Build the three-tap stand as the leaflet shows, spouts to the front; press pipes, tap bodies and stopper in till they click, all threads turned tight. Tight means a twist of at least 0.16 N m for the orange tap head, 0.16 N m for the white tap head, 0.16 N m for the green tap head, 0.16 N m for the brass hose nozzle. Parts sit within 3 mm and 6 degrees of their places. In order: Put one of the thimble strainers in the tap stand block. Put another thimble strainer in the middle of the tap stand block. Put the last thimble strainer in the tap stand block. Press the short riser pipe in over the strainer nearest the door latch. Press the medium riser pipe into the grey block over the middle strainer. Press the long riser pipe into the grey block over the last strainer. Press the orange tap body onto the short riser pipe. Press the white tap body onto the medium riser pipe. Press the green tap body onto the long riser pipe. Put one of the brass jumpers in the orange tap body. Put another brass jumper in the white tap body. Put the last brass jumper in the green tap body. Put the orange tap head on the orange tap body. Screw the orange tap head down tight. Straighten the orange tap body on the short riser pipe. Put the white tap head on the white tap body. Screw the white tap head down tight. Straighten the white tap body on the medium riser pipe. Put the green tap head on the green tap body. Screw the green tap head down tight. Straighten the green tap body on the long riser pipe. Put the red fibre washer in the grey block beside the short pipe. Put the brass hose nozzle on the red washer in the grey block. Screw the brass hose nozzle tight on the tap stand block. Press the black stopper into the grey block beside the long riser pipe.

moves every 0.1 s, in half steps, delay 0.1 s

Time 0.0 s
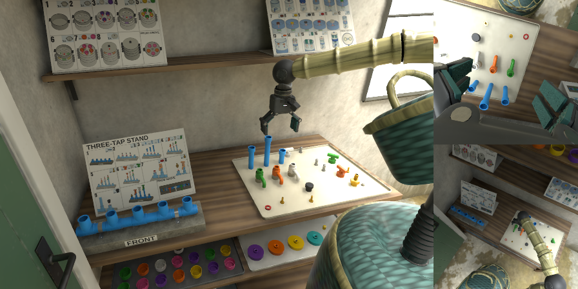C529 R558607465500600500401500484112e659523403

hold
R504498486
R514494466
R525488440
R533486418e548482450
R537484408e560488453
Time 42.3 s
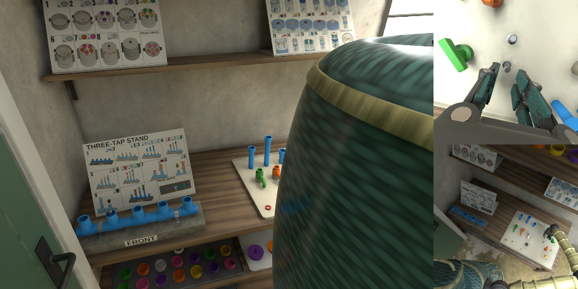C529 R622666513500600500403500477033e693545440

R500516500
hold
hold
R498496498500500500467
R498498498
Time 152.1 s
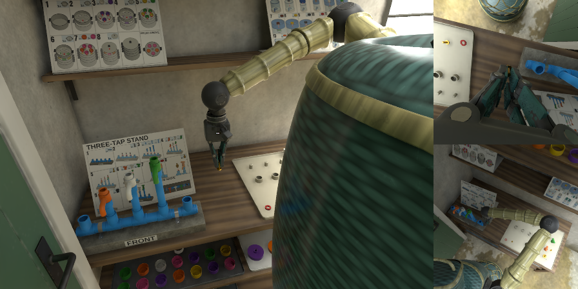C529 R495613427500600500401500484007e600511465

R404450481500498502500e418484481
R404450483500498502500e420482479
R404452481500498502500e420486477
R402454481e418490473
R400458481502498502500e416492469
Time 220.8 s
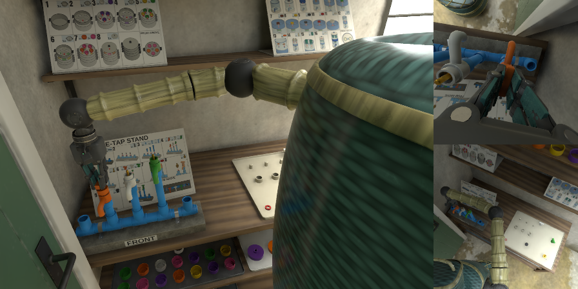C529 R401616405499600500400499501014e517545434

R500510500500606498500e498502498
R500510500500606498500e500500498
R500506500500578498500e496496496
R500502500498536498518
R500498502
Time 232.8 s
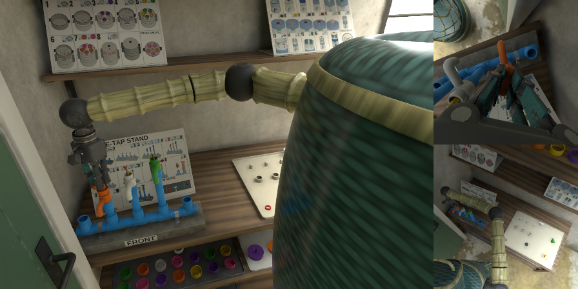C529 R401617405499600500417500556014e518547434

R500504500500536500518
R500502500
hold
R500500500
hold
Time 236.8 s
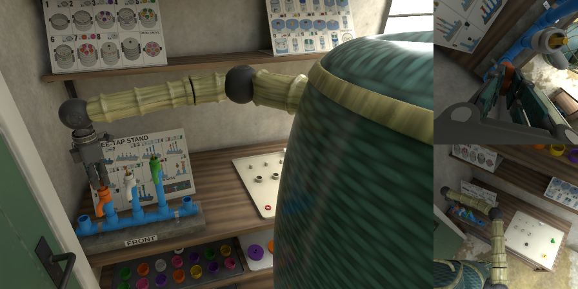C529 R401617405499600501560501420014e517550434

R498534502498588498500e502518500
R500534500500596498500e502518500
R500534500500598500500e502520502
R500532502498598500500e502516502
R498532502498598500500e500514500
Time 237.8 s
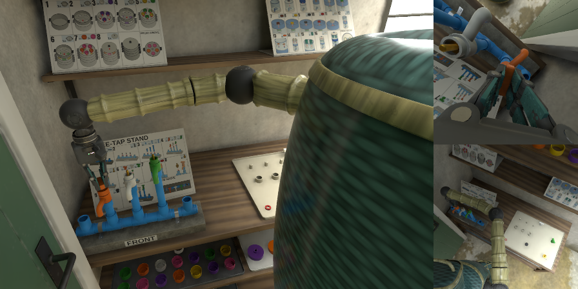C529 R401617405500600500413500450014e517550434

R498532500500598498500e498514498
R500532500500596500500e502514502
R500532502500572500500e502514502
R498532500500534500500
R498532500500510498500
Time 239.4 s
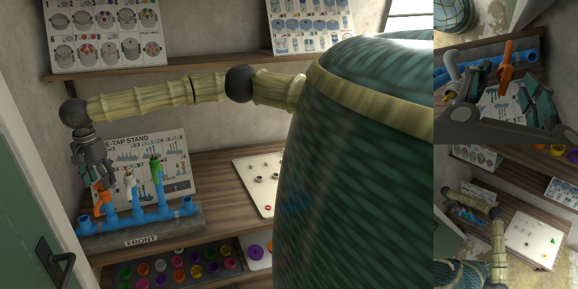C529 R401617405500600500403500525061e518549434

hold
R500512500
R500530500e496522498
R500544500e498530498
R500552500e500530498
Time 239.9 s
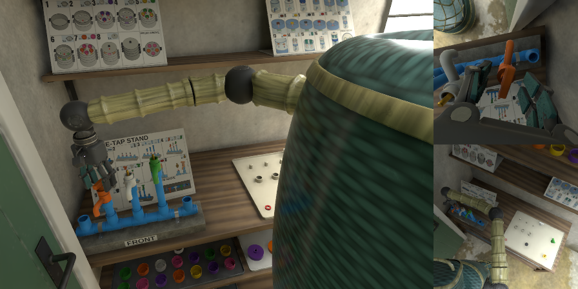C529 R401620405500600500403500525061e517551434

R500546500e496526496
R500540498
R500522500
hold
R500502500
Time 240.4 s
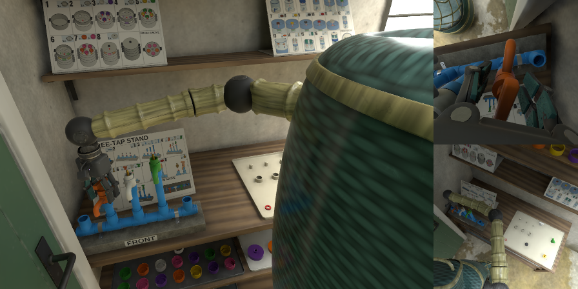C529 R401631405500600500403500525061e517557433

R500500500500500500460
R500500500500500500460
R500500500500500500460
R500500500500500500460
R500500500500500500490
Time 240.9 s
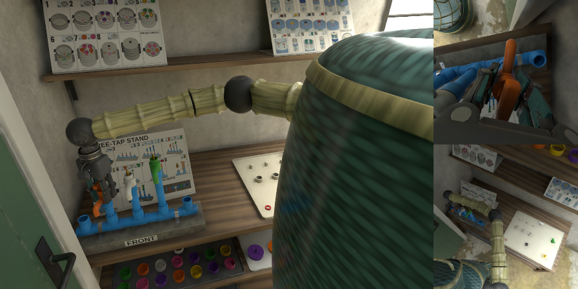C529 R401631405500600500403500525033e517557433

R500500500500500500490
R502500500500500500490
hold
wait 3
R500496500
R500492500500494498500
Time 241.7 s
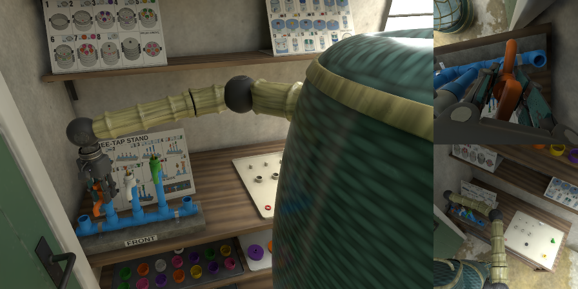C529 R401631405499600500403500525033e517557433

R500492500500462500500e500496500
R500498500500434500500
R500502500500450500500e496502498
R500506498
hold
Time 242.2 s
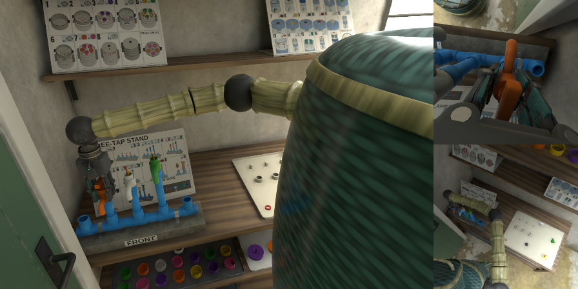C529 R400630405500600500400500492033e517557433

hold
R500502500500500500500
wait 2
R500510500
R500516500
R500520500
R500522502
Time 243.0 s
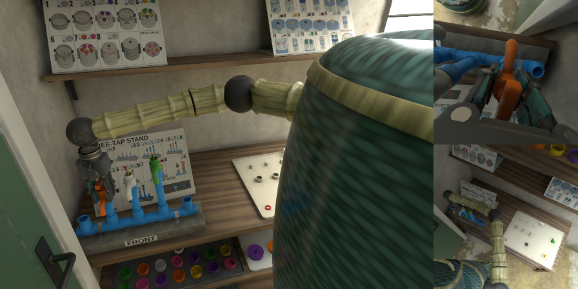C529 R401631405500600500400500491033e517557433

R498524502
R500522502
R500516502
R498512502
R498510502
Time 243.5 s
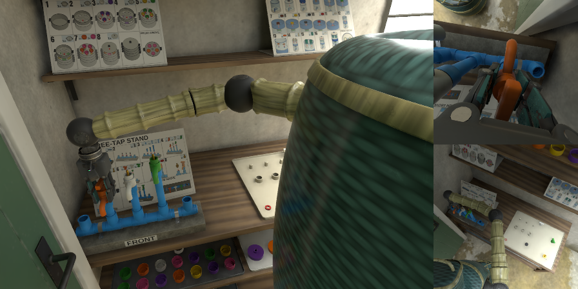C529 R401631405500600500400500491033e517557433

hold
hold
R500510502500500500519
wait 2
R500498498
hold
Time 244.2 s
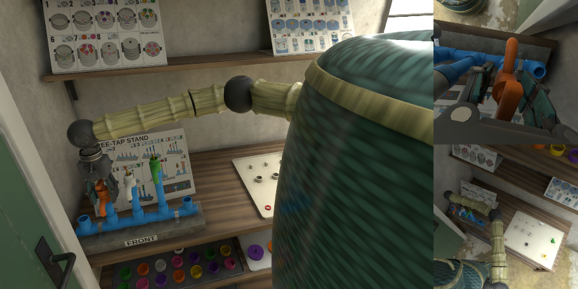C529 R401632405500600500400500491052e517557433

hold
hold
R500468500e500490502
R500434500e502472504
R500410500e500454504
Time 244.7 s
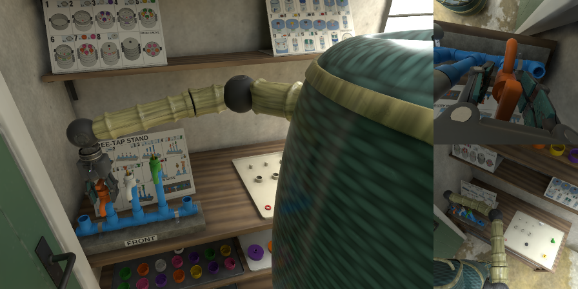C529 R400630405500600500400500491052e517556433

R504404502e504446506
R522412524500506498500e522452520
R542426548500512498500e546458538
R561458567500514500500e562478553
R571478577500516500488e575486559
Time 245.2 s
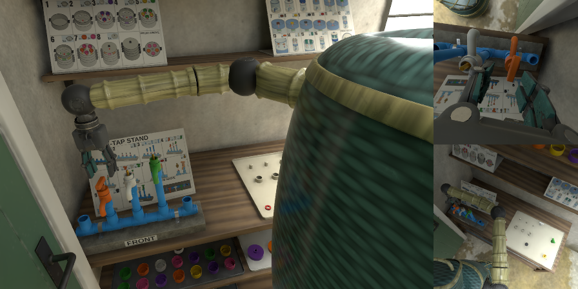C529 R405606410500600500400500496052e523544439

R577500577498520500500e577500559
R579516573498520498500e579510555
R583526567500518498500e582508551
R587526563500518498500e588510549
R591526559500520498500e588512545
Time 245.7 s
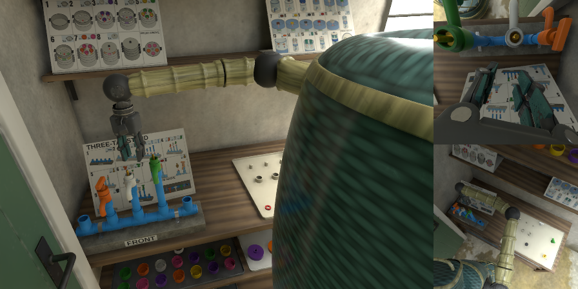C529 R428608432500600500401499514040e549544457

R591528555500520500500e592512543
R592528553500520500500e590510537
R591526555498518498500
R592528553498518498500
R589522555500520500500e594512525
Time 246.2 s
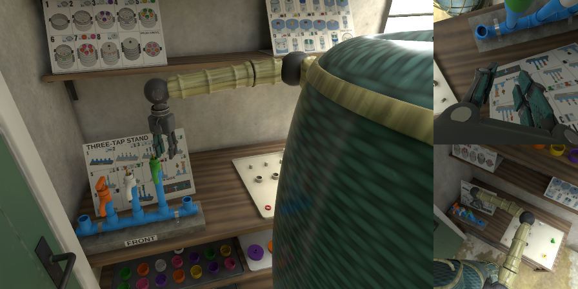C529 R451615445500600500405500530040e570546465

R592526553500520498500e592524521
R591526555500518498500e592516517
R591526555500518498500e592510513
R592528553500518500500
R592526553500520500500
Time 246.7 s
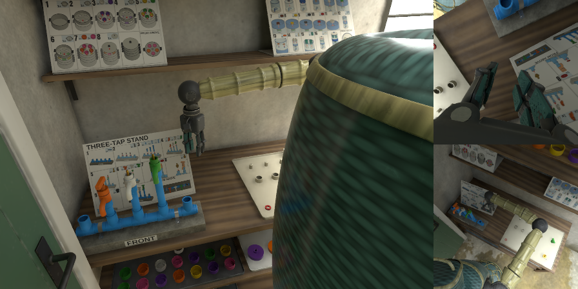C529 R476621461500600500412500547040e595549471

R592524553500520498500
R592526553500518498500
R589526555500518500500
R591524555500518500500
R592526553500518500500
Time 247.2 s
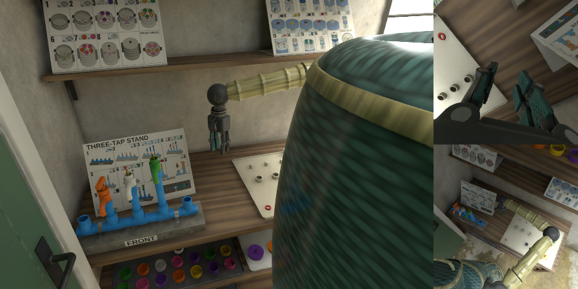C529 R503630477499600500423499563040e624548470

R592526553500520500500
R589526555500520498500
R589526557500518498500
R589526557500518500500
R589524557500520500500
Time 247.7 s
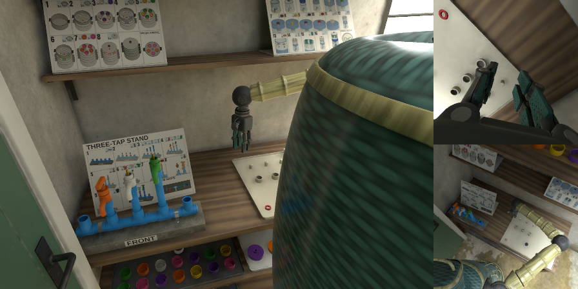C529 R526636491500600500434500575040e640547468

R587524557500520500500
R587526557500518498500
R587526557500518498500
R589526557500520500500
R589526555500520500500
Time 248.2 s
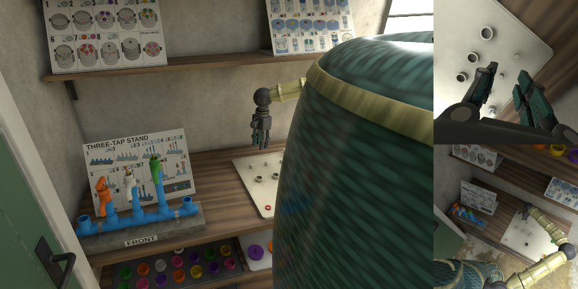C529 R550643507500600500448500586040e656547463

R589526557502518500500
R587524557502518500500
R587524557500518498500
R587526555500518498500
R582528553502518500500
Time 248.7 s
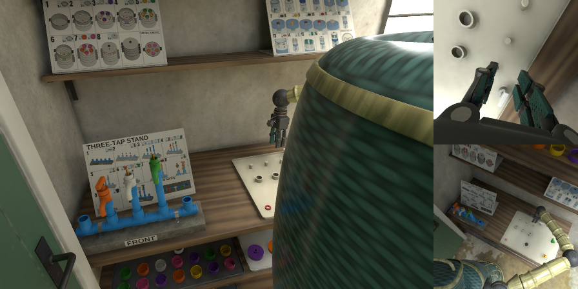C529 R575651523500600499465500593040e666548458

R574528547502516500500
R554526535502512500500
R532524520500508500500
R514514508
hold
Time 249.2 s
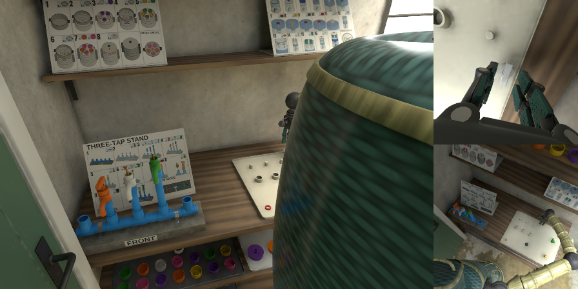C529 R593659534499600499477501597040e670550456

R500498500502500498500
hold
hold
hold
hold
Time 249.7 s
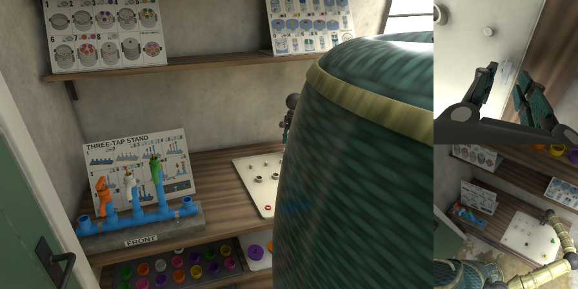C529 R593659535500600500477500597040e670550456

R496498498
R494498498
hold
hold
hold
R500516500500496500500
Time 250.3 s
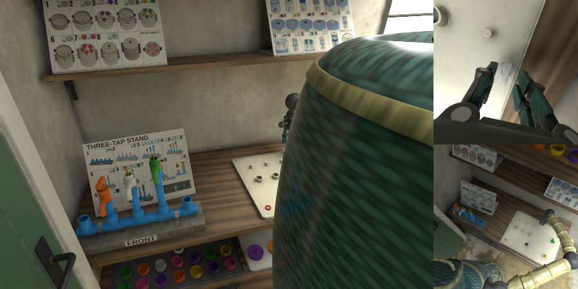C529 R592659534500600500477500597040e669550457

R498532500500494500500
R498538498500496500500
R498530498
R498516498
hold
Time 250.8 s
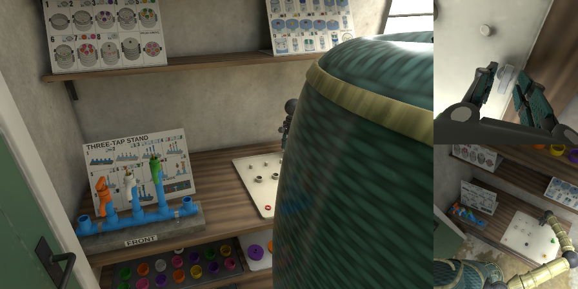C529 R592667534500600500474500597040e667553458

hold
R500500500500500500460
R500500500
hold
hold
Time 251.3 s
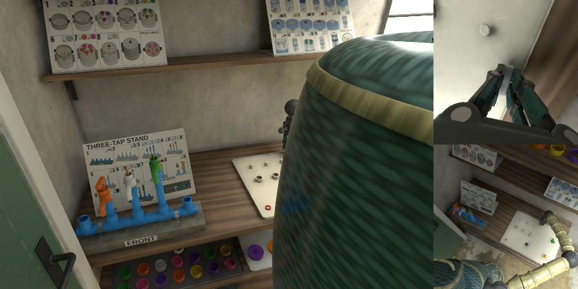C529 R592667534500600500474500597014e667553458

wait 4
R500498498
hold
R500498500
R500498500
hold
R498494498
R490476492500498500500e510494494
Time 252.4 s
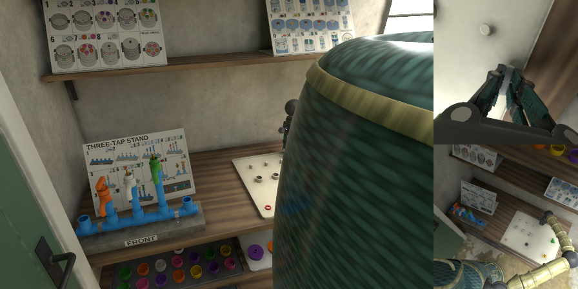C529 R592667534500600500474500597014e667553458

R478456484500494500500e512486494
R456444470500490500500e504474498
R434442455500486500500e492470504
R419448445500482498500e484474508
R415458439498480498500e476482512
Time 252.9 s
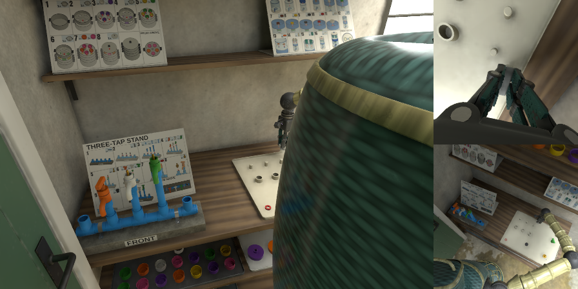C529 R579654525500600501464499593014e667547458

R413460439498480500500e474480512
R415462439498480502500e468478514
R415462439500480500500e468484514
R413458439500480500500
R413462437498480500500
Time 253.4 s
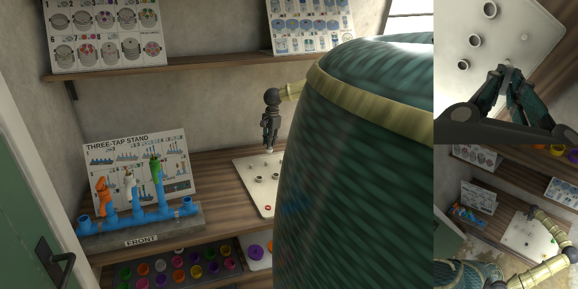C529 R556643508500600501447500585014e658541461

R413462439498480500500e450482518
R415462441500480500500e452484516
R415460439500480500500e448482516
R413460439498480500500e444478515
R413462441498480500500e438480515
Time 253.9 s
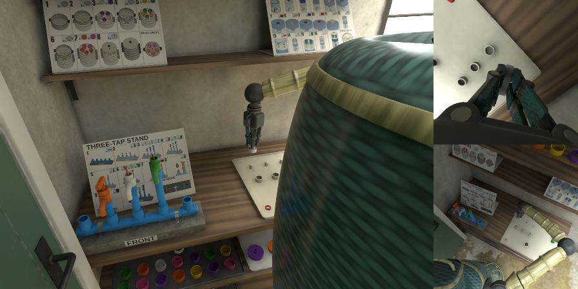C529 R532632492500600500432500573014e643536466

R411462443500480500500e436478513
R413462443500480500500e434478511
R413460443500480500500e428484511
R411460443500480502500e424486509
R411462443500480502500e422478505
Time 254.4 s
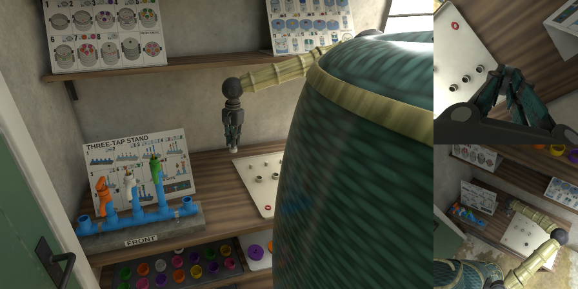C529 R508622476500600500419500559014e624530469

R413464443498480500500e420482503
R411460445498480500500e418482501
R411462443500480500500e416480497
R413460443500480500500e420484495
R413462443500480502500e420488493
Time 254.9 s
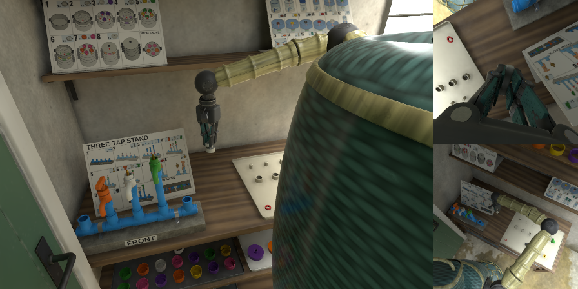C529 R484611461501600500409501542014e601525469

R411462445500480502500e416484489
R413462445500480500500e414486485
R413462443500480500500e414486481
R411462443500480502500e412484477
R413460443500480502500e414486475
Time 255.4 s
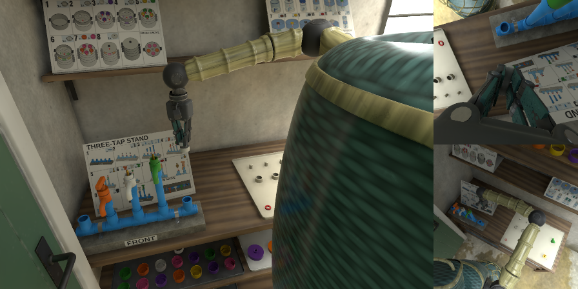C529 R462602447500600500403500526014e582522466

R415460441500480500500e414488471
R417462439500480500500e416486467
R417464433500480502500e418490465
R421474427502480502500e418494463
R427486421502480502500e418500461
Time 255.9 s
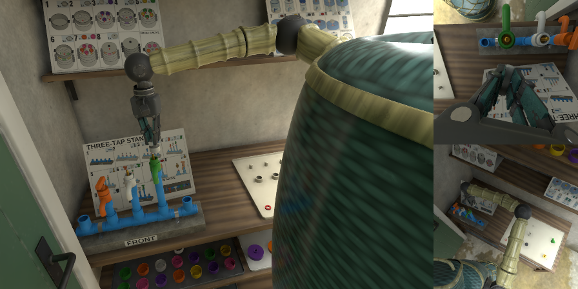C529 R437592428500600500400500505014e554518455

R431496419500482500500e426504461
R439508425500482500500e428510461
R455516444500486502500e448512472
R472520464500492502500e470514484
R490512486
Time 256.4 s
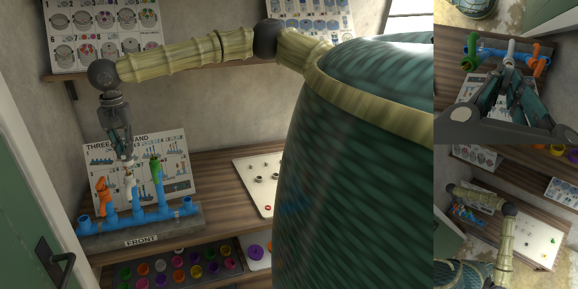C529 R423593411500600500400500492014e539520447

R498504498
hold
hold
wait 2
R502500500
hold
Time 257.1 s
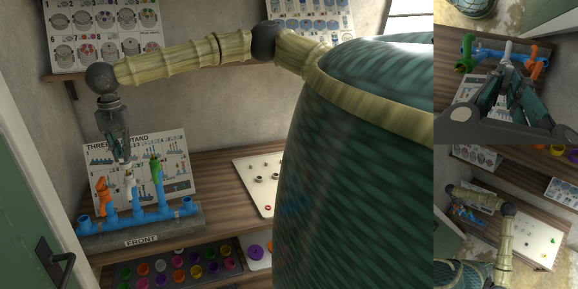C529 R423595410500600500400500491014e537521446

R502500500
hold
hold
hold
R498512498
R498526498498500500500
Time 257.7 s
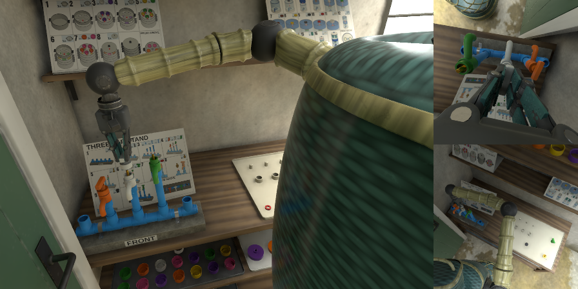C529 R423596410500600500400500491014e537521446

R498530498
R500528500
R500524500e496518502
R500522498e496518502
R500514498
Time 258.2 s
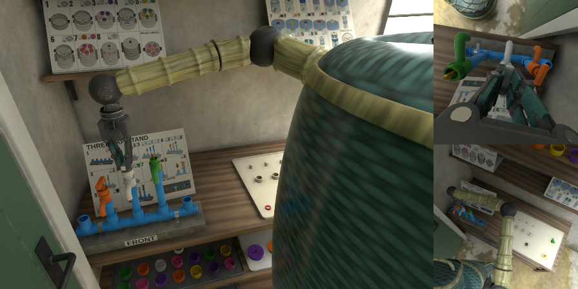C529 R423603410500600499400500491014e536526446

R500504500
hold
hold
R500508500
R500514500502506500500
R500516500502542500500e496500498
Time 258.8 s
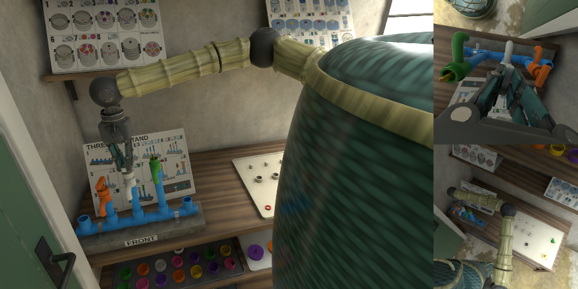C529 R423604410500600499400500491014e536526446

R500516502500580500500e498494498
R500516502500598500500e498488496
R500516500500600500500e496486494
R500510500500568500500
R500506500500528498518
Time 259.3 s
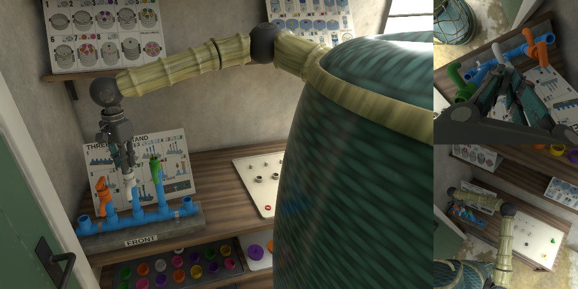C529 R423604410499600500421500561014e536521445

R500504500
hold
hold
hold
R500498500
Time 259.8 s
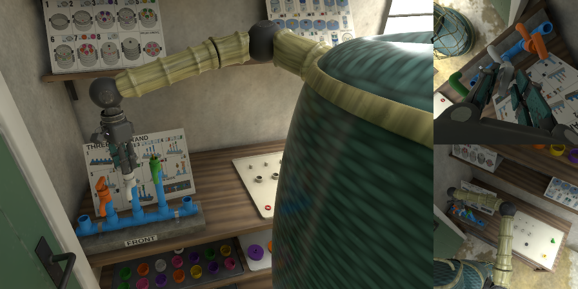C529 R423604410500600500424500566032e535521445

hold
hold
hold
R500476498500488502508
R500456498500472502500e504486500
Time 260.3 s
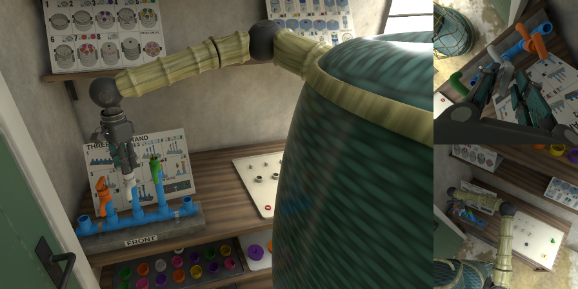C529 R423602410500600500422500563034e536520445

R500466498502440500500e506502504
R500490500500412500500e500520506
R500502502500398500500e502524508
R500502502500396500500e502524508
R502500498500396500500e500524506
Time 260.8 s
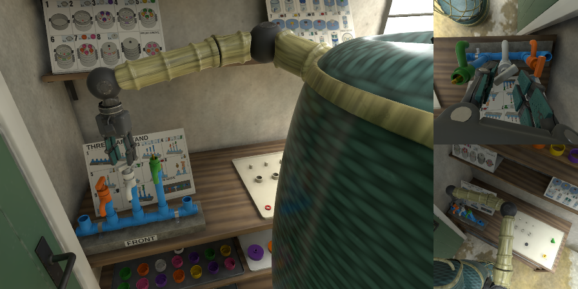C529 R422598410499600500400499499040e537522446

R500500500500396500500e498522504
R500500500500396500500e500520504
R500500500500398500500e500518504
R500502500500400500500e500520504
R500500500502400500500e498516502
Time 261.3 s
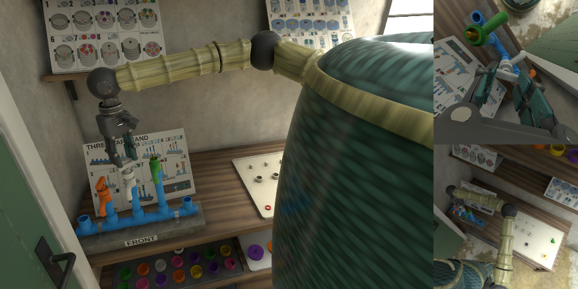C529 R423598410500600499445499416040e537528448

R500500498500400500500e498518502
R500500498500400500500
R500500500500402500500e500512502
R500498500500402500500e498518502
R500502500500404500500
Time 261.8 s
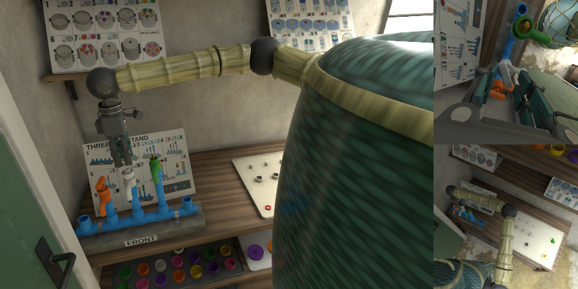C529 R423598410501600500544499410040e537533448

R500522500500426502500e502520504
R500540498500454500500e502530504
R502532500500478500500e498522502
R500510500500492500500
hold
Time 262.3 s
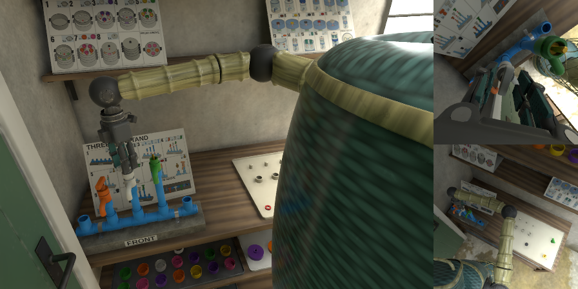C529 R423604410500600500576500434040e537537449

R500500498500500500460
hold
hold
hold
hold
